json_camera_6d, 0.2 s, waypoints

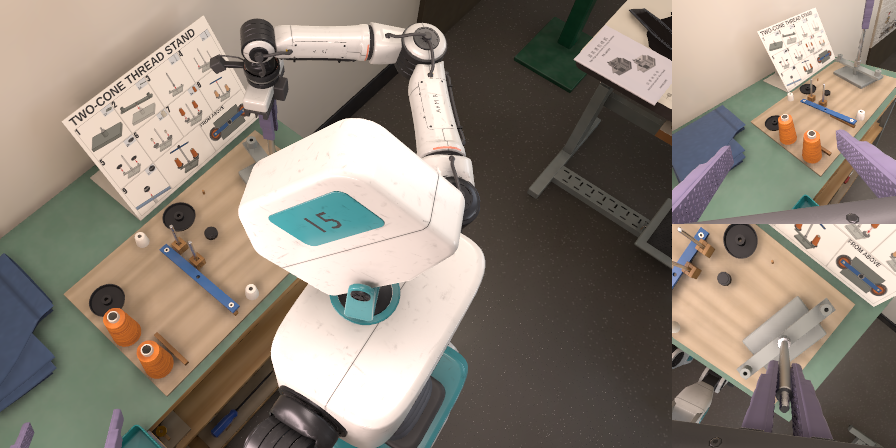R -141 -203 1346, 0 48 87, 22 -85 47, 15. L -414 318 980, -13 -47 87, 99 -13 8, 128. Base. Camera 1334, 1 -48 -88
{"right": {"position": [-0.141, -0.203, 1.346], "rotation": [-0.976, -0.193, 0.102, 0.218, -0.853, 0.473], "gripper": 0.015}, "left": {"position": [-0.414, 0.318, 0.980], "rotation": [-0.077, -0.874, -0.479, 0.988, -0.131, 0.080], "gripper": 0.128}, "base": [0.000, 0.000, 0.000]}

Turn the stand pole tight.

{"right": {"position": [-0.146, -0.205, 1.346], "rotation": [-0.768, -0.567, 0.298, 0.641, -0.671, 0.373], "gripper": 0.006}, "left": {"position": [-0.415, 0.318, 0.981], "rotation": [-0.078, -0.875, -0.478, 0.988, -0.132, 0.079], "gripper": 0.128}, "base": [0.000, 0.000, 0.000]}
